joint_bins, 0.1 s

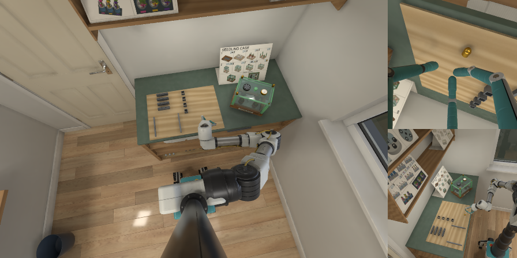R joints 41 48 -87 132 6 -94 10, 484 -177 102, 58 -17 -80, 28 96 -1, 22, tips 0 -35 199, 7 4 200, -7 4 200. Torso joints 504. Base. Camera 30 -18 1162, 36 -6 -93, -17 -99 0

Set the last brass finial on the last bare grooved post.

127 126 125 125 124 130 128 32 128 128 128 128 128 128 128 128 128 128 128 128 128
